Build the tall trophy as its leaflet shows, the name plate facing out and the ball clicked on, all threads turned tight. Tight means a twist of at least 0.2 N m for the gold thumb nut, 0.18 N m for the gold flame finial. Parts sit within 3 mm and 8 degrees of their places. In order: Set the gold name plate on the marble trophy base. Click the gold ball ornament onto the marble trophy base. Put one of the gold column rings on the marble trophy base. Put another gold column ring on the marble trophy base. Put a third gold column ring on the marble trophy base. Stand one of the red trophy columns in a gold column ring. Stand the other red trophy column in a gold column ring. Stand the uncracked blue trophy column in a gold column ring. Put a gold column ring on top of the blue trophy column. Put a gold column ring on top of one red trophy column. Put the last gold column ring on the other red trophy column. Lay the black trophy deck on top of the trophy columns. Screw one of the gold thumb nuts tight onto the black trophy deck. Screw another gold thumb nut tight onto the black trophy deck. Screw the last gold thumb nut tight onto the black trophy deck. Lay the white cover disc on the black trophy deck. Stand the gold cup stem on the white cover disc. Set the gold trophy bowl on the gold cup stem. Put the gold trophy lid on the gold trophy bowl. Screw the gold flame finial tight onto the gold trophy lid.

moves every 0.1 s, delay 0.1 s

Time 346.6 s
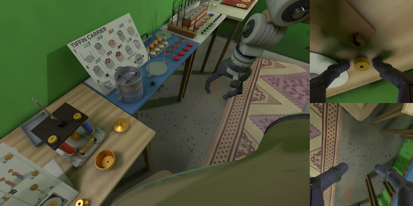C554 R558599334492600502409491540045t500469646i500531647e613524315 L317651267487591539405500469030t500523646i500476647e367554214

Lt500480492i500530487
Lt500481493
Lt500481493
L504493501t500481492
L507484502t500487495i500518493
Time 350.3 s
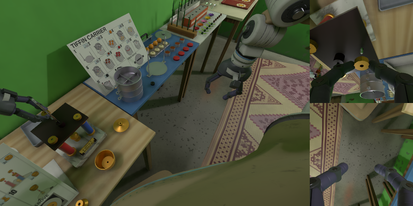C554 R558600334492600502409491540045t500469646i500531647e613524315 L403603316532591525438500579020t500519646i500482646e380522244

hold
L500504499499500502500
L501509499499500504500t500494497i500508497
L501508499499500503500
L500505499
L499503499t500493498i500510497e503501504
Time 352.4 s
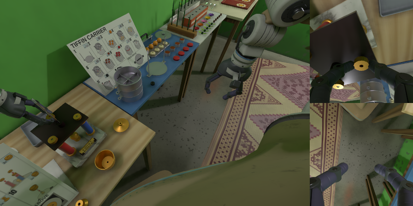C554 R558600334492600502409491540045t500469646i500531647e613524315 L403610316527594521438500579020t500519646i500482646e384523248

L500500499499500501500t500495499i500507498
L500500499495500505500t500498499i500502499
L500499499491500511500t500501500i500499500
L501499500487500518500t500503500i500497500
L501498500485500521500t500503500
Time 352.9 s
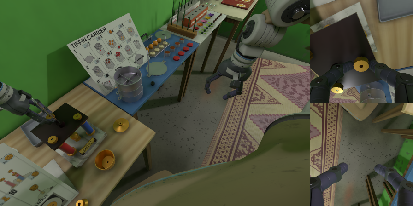C554 R558600334492600502409491540045t500469646i500531647e613524315 L403610316513599509438501579024t500520646i500480646e394520257

L502498500489502515500e545505529
L501498499496504506500
hold
hold
Li500499500
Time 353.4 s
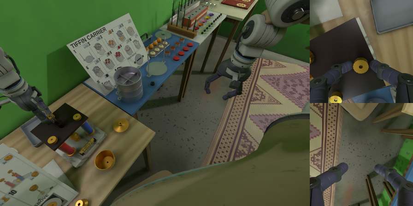C554 R558600334492600502409491540045t500469646i500531647e613524315 L403610316500600500441500581027t500522646i500478646e404521263

Lt500501500
hold
L500499498
Lt500496500i500504500
hold
Lt500496500i500504500
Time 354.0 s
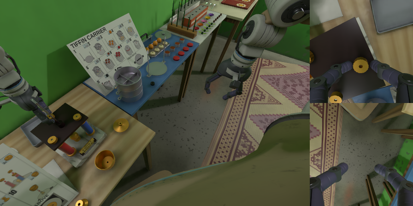C554 R558600334492600502409491540045t500469646i500531647e612524315 L403610317500600500441500581028t500523646i500478646e405521263

Lt500501500i500501500
Lt500496498i500508497
Lt500491496i500515494
Lt500488496i500519493
hold
L500498498500512500500
L500498498500533500500t500489496e502504502
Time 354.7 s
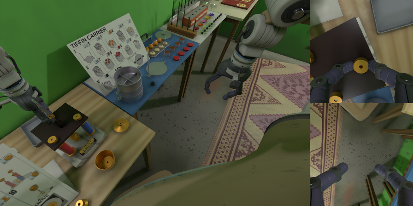C554 R558600334492600502409491540045t500469646i500531647e612524315 L403610317500600500443500582020t500518645i500481646e405521263

L500499498500548500500
L500499498500555500500e502504502
L500498498500554500500
L500499498500555500500e501502501
L500499498500555500500e501502501
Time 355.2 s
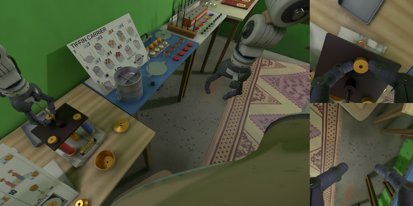C554 R558600334492600502409491540045t500469646i500531647e612524315 L403610316500600499528501596020t500518645i500481646e405521264

L499499498500555500500e501502501
L499498498500555500500e501501501
L500499498500554500500
L500499498500555500500
L500498499500556499500
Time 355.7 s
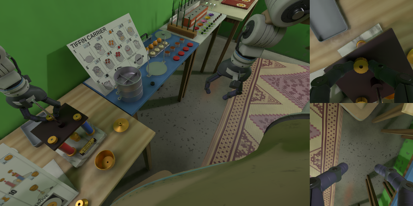C554 R558600334492600502409491540045t500469646i500531647e612524315 L403610316499600500596501528020t500518645i500482646e405519263

L499498499500543499500
L499499498500520500500
hold
hold
Lt500492497i500513495
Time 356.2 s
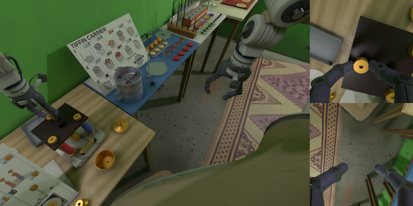C554 R558600334492600502409491540045t500469646i500531647e612524315 L403610316500600499598500480020t500519645i500482646e406517263

L500498499t500497499i500505499
Lt500501500i500499500
Lt500502500i500497500
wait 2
L500499498501497500500
L499499497501477500500
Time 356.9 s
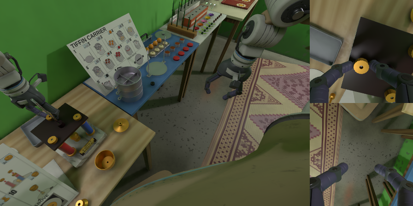C554 R558600334492600502409491540045t500469646i500531647e612524315 L403610317500600500598500481025t500521645i500479646e406517263

L499499497500456500500t500501500
L500498498500447500500i500499500
L500499498500444500500
L500499498500444500500t500501500
L500499497500444500500
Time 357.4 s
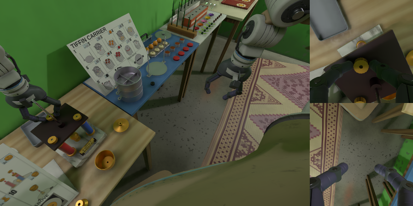C554 R558600334492600502409491540045t500469646i500531647e612524315 L403610317500600500580500559027t500522645i500478646e405521263

L500498497500444500500t500501501
L500499497500444500500
L500500498500444500500e503506503
L500499498500445500500e504500502
L501499498500443500500
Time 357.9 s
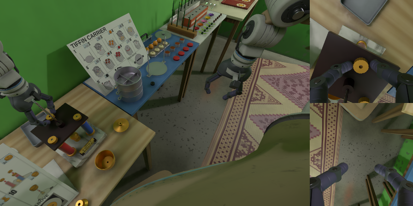C554 R558600334492600502409491540045t500469646i500531647e613524315 L403610316500600500481500598028t500523646i500478646e404525264

L500499498500447500500e503501502
L500500497500467500500
L500499497500487500500
hold
hold
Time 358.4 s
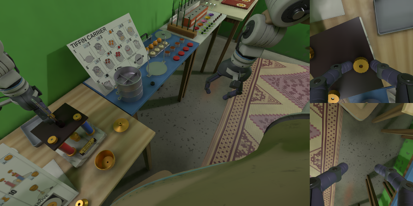C554 R558600334492600502409491540045t500469646i500531647e613524315 L403610317500600500435500576028t500523646i500478646e404525264

Lt500494500i500504501
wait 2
Lt500497499i500503499
Lt500493497i500511496
Lt500488495i500517493
L500499498500504500500
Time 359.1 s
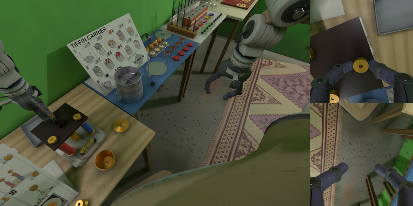C554 R558600334492600502409491540045t500469646i500531647e613524315 L403610317500600500435500576021t500518646i500481647e404525264

L500498498500522500500t500488495i500518493
L500498497500541500500t500488495
L500498497501551500500
L500498497501553500500
L500498498500553500500i500518493e503496501
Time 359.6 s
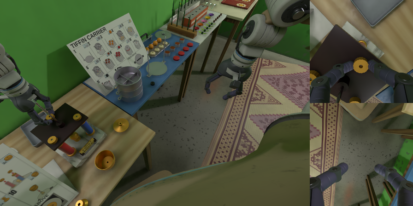C554 R558600334492600502409491540045t500469646i500531647e613524315 L403610316500600500499500600019t500518646i500481646e404522263

L500498498500553500500
L499498498500553500500e503502502
L499498498500554500500
L499498498500553500500e501502501
L499498498500554500500e501502501
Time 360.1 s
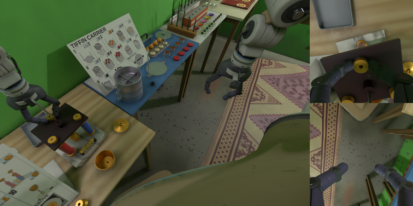C554 R558600334492600502409491540045t500469646i500531647e612524315 L403610316500600500582501557019t500518646i500482646e405521263

L499499498500553500500
L500498498500549500500
L500498498500532500500
hold
hold
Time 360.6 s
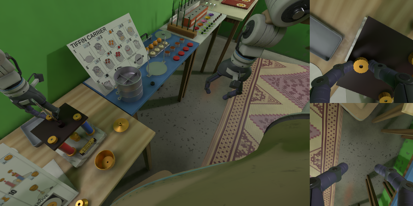C554 R558600334492600502409491540045t500469646i500531647e612524315 L403610316499600500600501493019t500518646i500482646e405519263

hold
Lt500494498i500509497
Lt500499500i500501500
Lt500502500i500498500
L500498499t500504500i500497500
hold
Lt500502500i500498500
Li500499500
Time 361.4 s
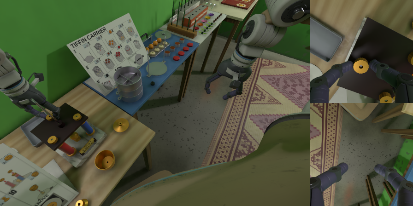C554 R558600334492600502409491540045t500469646i500531647e612524315 L403610317499600500600501494028t500522646i500478647e406519263

hold
L499499497500489500500t500501500
L499499498501468500500
L500499498501453500500
L500498498500447500500
L500498498500447500500
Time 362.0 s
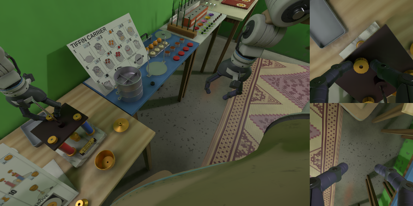C554 R558600334492600502409491540045t500469646i500531647e613524315 L403610317500600500587500550029t500523646i500478647e404522263

L500498498500447500500
L500499497500447500500
L500499497500448500500e501505502
L500499497500448500500
L500499498500447500500e502500502
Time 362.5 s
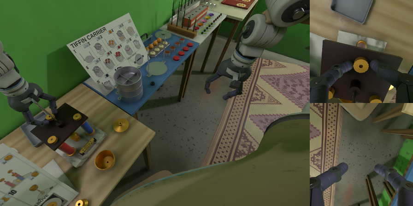C554 R558600334492600502409491540045t500469646i500531647e613524315 L403610316500600500507500600029t500523646i500478647e404525264

L500500498500447500500
L500499498500446500500e502501502
L500500497500458500500
L500499497500480500500
hold
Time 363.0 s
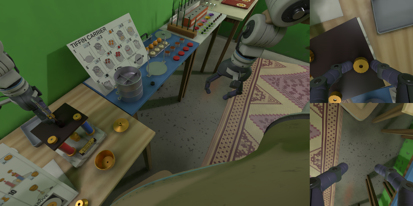C554 R558600334492600502409491540045t500469646i500531647e613524315 L403610316500600500436500577029t500523646i500478647e404525264

hold
hold
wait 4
Lt500495500i500505500
hold
Lt500495500i500505500
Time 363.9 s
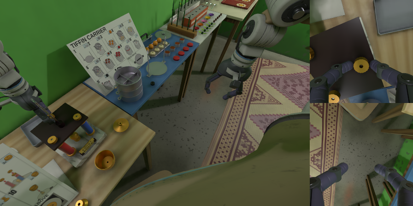C554 R558600334492600502409491540045t500469646i500531647e613524315 L403610316500600500436500577023t500520646i500480647e404526264

Lt500498499i500504499
Lt500493497i500511496
Lt500488495i500518492
L500499497500512500500t500488495i500519492
L500499498500532500500t500487495i500520492
L500499498501547500500i500519493
L500498498501552500500
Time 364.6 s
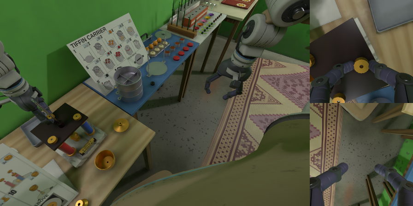C554 R558600334492600502409491540045t500469646i500531647e613524315 L403610316500600499462500592020t500518645i500482646e404524264

L500498498500553500500
L500499498500553500500e504495501
L500499498500552500500e502499501
L500498498500552500500e503502502
L500499498500552500500e502504502
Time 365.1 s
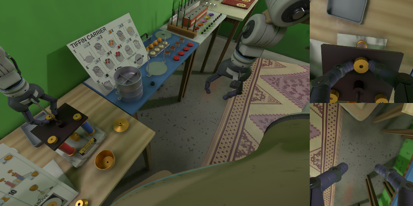C554 R558600334492600502409491540045t500469646i500531647e613524315 L403610316500600500547500588020t500518645i500482646e404521263

L500499498500554500500
L500498498500554500500e502499501
L500498498500553500500
L500499498500541499500
L500499498500520499500
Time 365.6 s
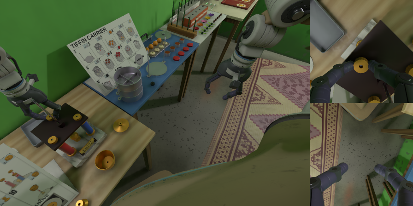C554 R558600334492600502409491540045t500469646i500531647e613524315 L403611316499600500600501503020t500518645i500482646e405520263

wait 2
Lt500491497i500515495
L500498498t500497499i500505498
Lt500501500i500499500
Lt500503500i500497500
hold
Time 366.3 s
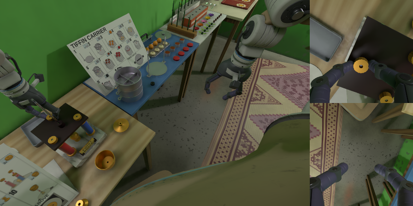C554 R558600334492600502409491540045t500469646i500531647e613524315 L403611316500600500600500493022t500519646i500480647e405519263

hold
L500498498500497500500
L500499498500479500500i500499500
L500499498501459500500t500501500
L500499498501448500500
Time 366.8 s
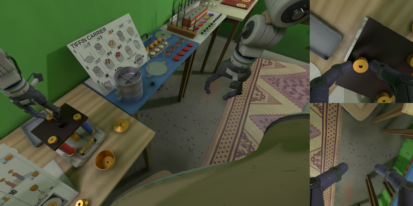C554 R558600334492600502409491540045t500469646i500531647e612524315 L403610316500600500599500514027t500521646i500478647e404521263

L499499497500447500500
L500499498500447500500
L500499497500446500500t500501500
L500499497500447500500
L500499498500448500500e505504503
